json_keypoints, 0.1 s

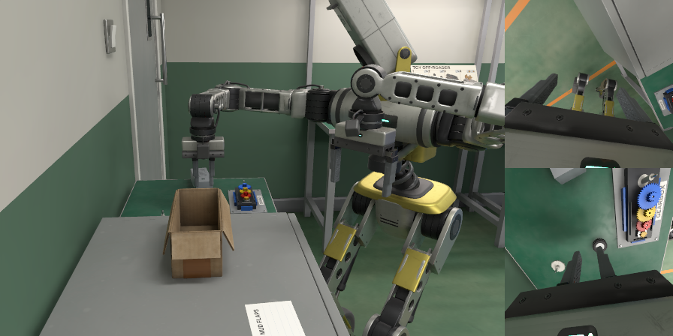R 424 -331 87, 0 0 -100, -76 65 0, 28. L 385 121 189, 0 0 -100, 0 -100 0, 110. Base. Camera 1168 551 503, -69 -65 -31, -69 73 1
{"right": {"points": [423.7, -331.1, 206.5, 442.0, -346.8, 86.5, 405.3, -315.2, 86.6]}, "left": {"points": [385.1, 121.0, 308.7, 385.3, 56.0, 188.7, 385.2, 186.0, 188.7]}, "base": [0.0, 0.0, 0.000]}

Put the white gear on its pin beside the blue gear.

{"right": {"points": [470.7, -341.1, 199.5, 489.7, -357.0, 79.6, 453.0, -325.4, 79.4]}, "left": {"points": [385.3, 121.1, 308.5, 385.3, 56.0, 188.5, 385.3, 186.0, 188.5]}}
